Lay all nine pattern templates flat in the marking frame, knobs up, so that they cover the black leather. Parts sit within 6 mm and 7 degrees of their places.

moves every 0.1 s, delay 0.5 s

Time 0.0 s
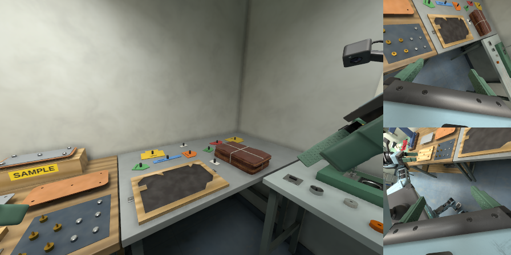C514 R540520290427568509549542577110e622544270 L435539287537566565592466481110e358554235 E501514

hold
R500498500 L500498500
R500493499e498495500 L500494499e501495501
R500487499e498489500 L500488499e501489499
R500482499e498484499 L500482499e501483499
R500479499500500500500e498480499 L500478500e502480501
R500473500e496475499 L500473500501500500500e503478504
R500471500e496474500 L500471500e504478507
R500475500e497477499 L500474500e503479505
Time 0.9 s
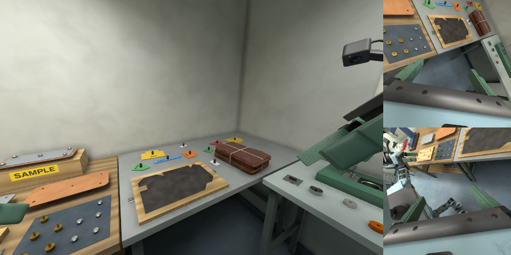C514 R540520290427568509549542577110e622546270 L435540287537566565592466481110e358556236 E501514

R500480500e498481498 L500480500e501481500
R500481500501500500500e499481498 L500480500e501481499
R500477500e498478498 L500477500e502479501
R500476500e498477498 L500477500e501478500
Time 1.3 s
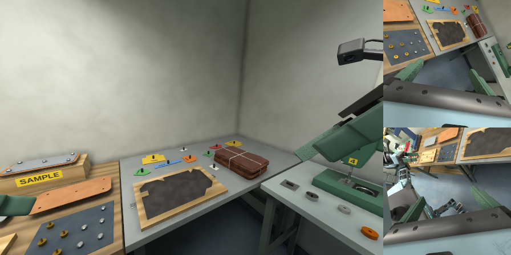C514 R540518293427568509549542577110e621546273 L435538290537565566592467481110e359556240 E501514

R500481500e499481498 L500482500e501482499
R500482500e499482498 L500482500e501483499
R500479500e499479497 L501478500e501479499
R500478500e499477497 L500477500e501477498
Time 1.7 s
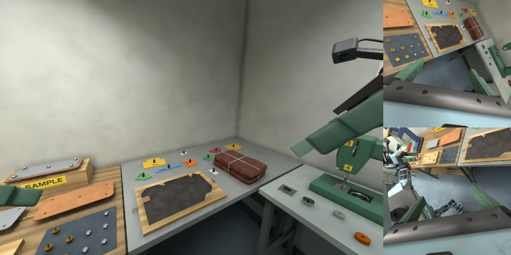C514 R540518295427568510549541577110e619544275 L435537292537565566592467481110e360556244 E501514

R500478500e499477497 L500479500e501479497
R500478500e499478496 L500479500e501479497
R500479500e499477495 L500478500e500477496
R500482501e499481496 L500482501e500481495
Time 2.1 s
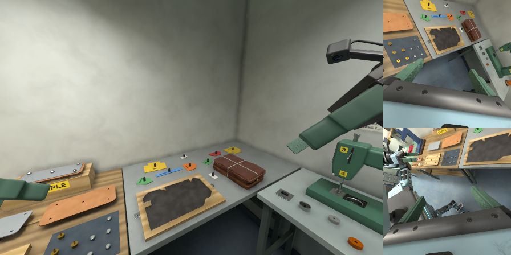C514 R540518298427568510549541577110e619546276 L435538295537565566592466481110e361557246 E501514

R500489502499500500500e501485494 L500488501e499484491
R500494502 L500494501499500500500e499489493
R500501502 L500500501
R500502501 L500502501
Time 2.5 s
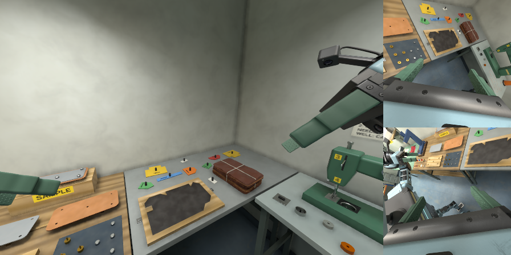C514 R540519302427568510549541577110e619545278 L435539299537565566592467481110e361557249 E501514

hold
hold
hold
B501499501
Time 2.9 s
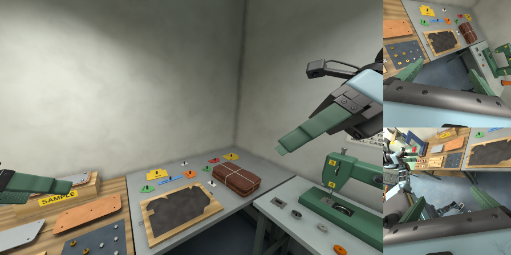C514 R540523306427568509548542577110e619548280 L435543302537566565592466481110e361559249 E501514

B504497504
B508493508
B513489513
B519486517
B523482522
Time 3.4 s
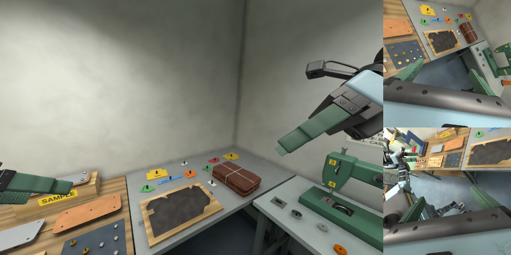C514 R540523305427568509549542577110e619548280 L435542302537566565592466481110e361559249 E501514

B527479526
B531476530
B535473532
B539471536
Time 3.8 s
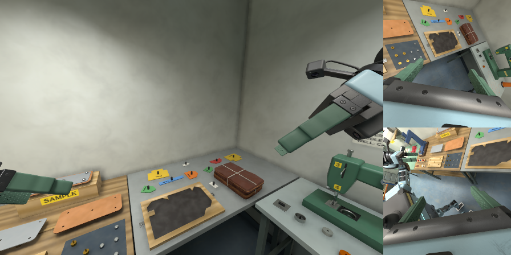C514 R540523305427568509549542577110e619548282 L435542302537566565592466481110e362559250 E501514

B542469539
B544467542
B546465543
B548464545
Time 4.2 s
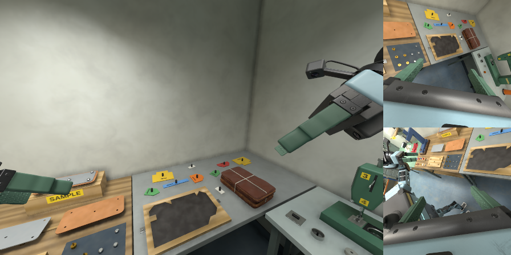C514 R540523305427568509549542577110e619548280 L435542302537566565592466481110e361559250 E501514

B548464545
B549464546
B550463547
B549464546
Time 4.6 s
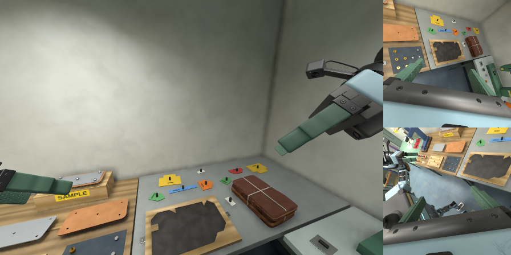C514 R540523305427568509549542577110e619548280 L435542302537566565592466481110e361559249 E501514

B548464545
B547465543
B544467541
B542469540
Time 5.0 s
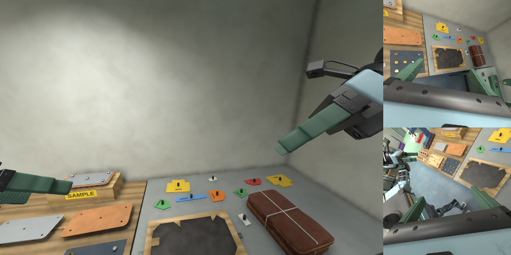C514 R540523305427568509548542577110e619548280 L435542302537566565592466481110e361559249 E501514

B539471537
B536472534
B532475531
B528479527
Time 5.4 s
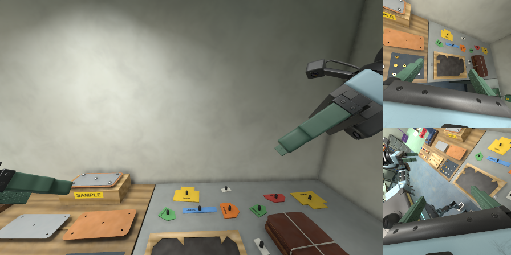C514 R540523305427568509548542577110e619548280 L435542302537566565592466481110e361559249 E501514

B523482522
B519485518
B515488514
B510492509
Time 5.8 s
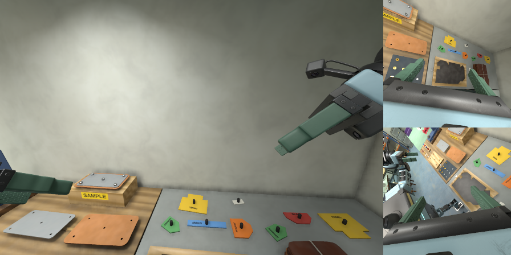C514 R540523305427568509548542577110e619548282 L435542302537566565592466481110e362559249 E501514

B505496505
hold
hold
hold
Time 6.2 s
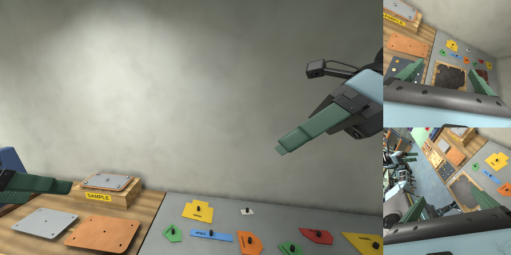C514 R540523305427568509548542577110e619548279 L435542302537566565592466481110e361559249 E501514

hold
hold
E496510
E485536
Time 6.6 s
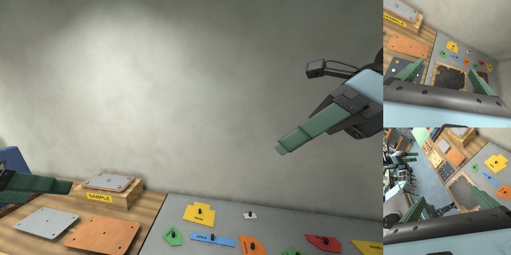C514 R540523305427568509548542577110e619548279 L435542302537566565592466481110e361559249 E501514

E470568
E458596
E453607
E458597
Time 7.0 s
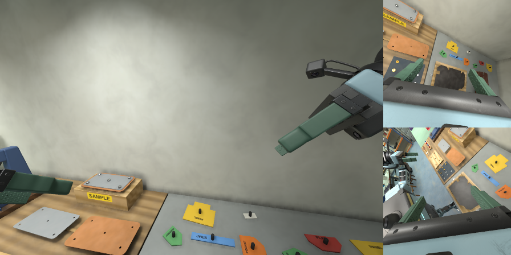C514 R540523305427568509548542577110e619548280 L435542302537566565592466481110e361559249 E501514

E471568
hold
hold
hold
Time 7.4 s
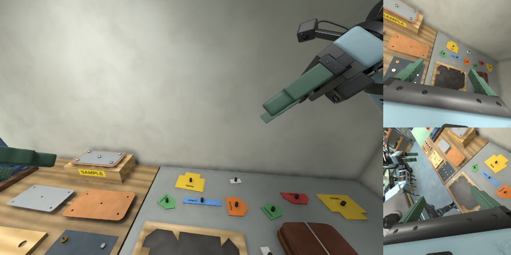C527 R532518310426568502541542581110e613543292 L428537296531566569594466490110e360554236 E495527

hold
hold
hold
R496503505499501500460 L501504504500500500460
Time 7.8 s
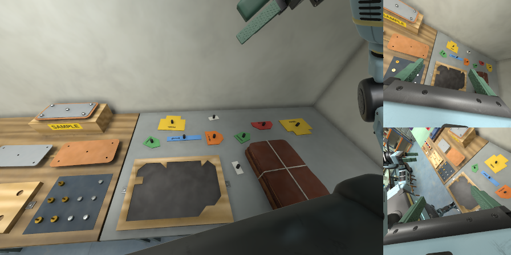C546 R520511317427568491529542586110e603536311 L419531288521566572594466504110e360548219 E486547

R492506511498503500460 L501508510499500499460
R485512521497506500460 L503516520497499499460
R479518530496509499460 L504524529496499500460
R474525536496512498462 L506531534496499501460
R473528538496513498500 L507535537496499501474
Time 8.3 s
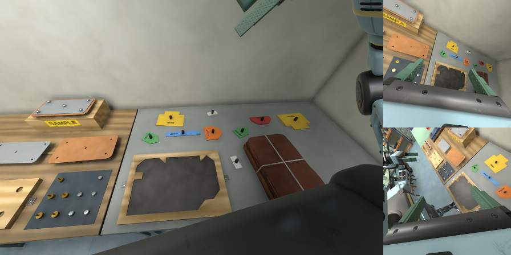C547 R519511317427568491528542586110e602536312 L418530288520566572594466505110e360547218 E486548

R473531538496513498500 L508538537495499502500
R474533538497512498500 L508538536495499504500
R475536537498512497500 L509539534496499506500
R476538536499512497500 L509541533496500507500
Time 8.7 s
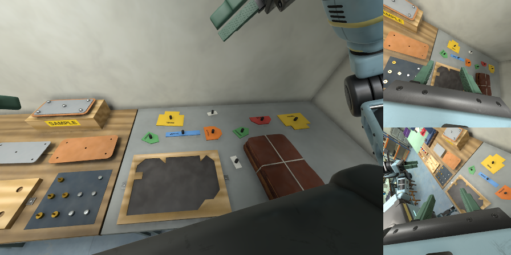C547 R512517327427568495537546581054e599538313 L420538298520569570594466507057e361551224 E486548

R477540534500512496500 L509542531496500508500
R478541533500512496500 L510542530497500509500
R479543531501512496500 L510542529497501510500
R481544530502511495500 L510541527497502511500
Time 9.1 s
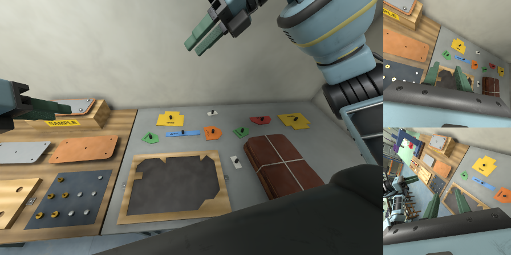C547 R500531343430571504553548570038e592542316 L423555314516575565595471511038e366558236 E486548

R482546529503510494500 L509535523498503510500
R482548527504510494500 L507528518499503509500
R483547525505510494500 L504519511499502506500
R484548523505509494500 L503511506500501504500
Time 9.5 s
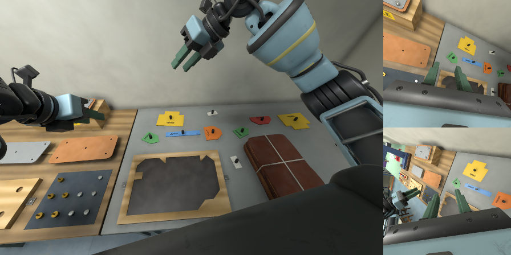C547 R491549358436575515567545558038e584546319 L427573327506580560598483512038e373566247 E486548

R485549522506508493500 L501505503
R486551521508507493500
R486551518509506492500
R487552515510505492500
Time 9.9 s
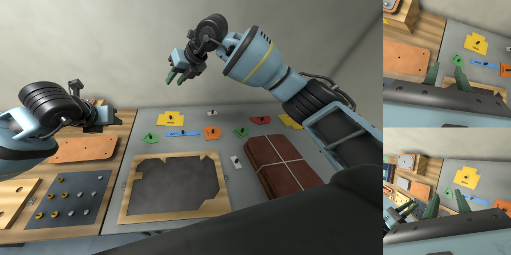C547 R482571371448580529580535548038e573553320 L431588337497582557600498508038e381571255 E486548

R488552512511503492500
R490551507512502492500
R493544501511501494500
R497536497508500495500
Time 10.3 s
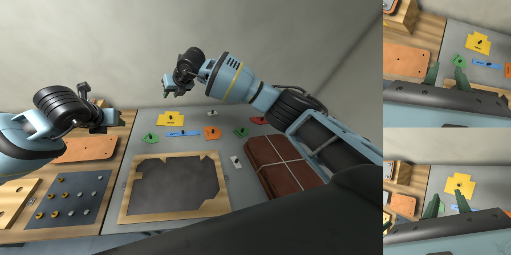C547 R477590379458581541587523543038e566558320 L431589338495582557600500508038e382571256 E486548

R499525497505500497500
R500515499
R500507500
hold
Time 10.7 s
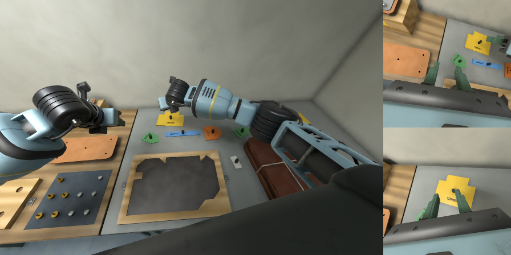C547 R472612383470578555591506541038e556566317 L431589338496582557600500508038e382571256 E486548

hold
hold
hold
R501500504
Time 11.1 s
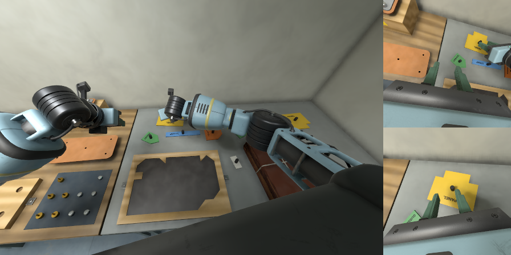C547 R472622383473575560591500541038e554572315 L431589338496582557600500508038e382571256 E486548

R502502509
R502507516499500500500
R502513519
R500517516500500499500
R498519510500500499492
R498515505
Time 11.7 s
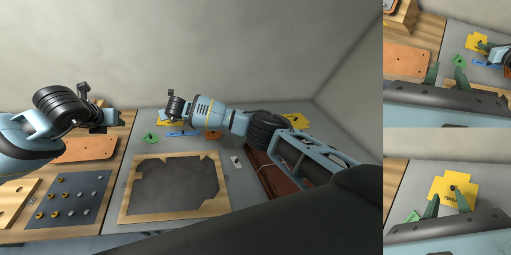C547 R472622383473575560591500541038e554572315 L431589338496582557600500508038e382571256 E486548

R500509503
R500504502
hold
R500500500
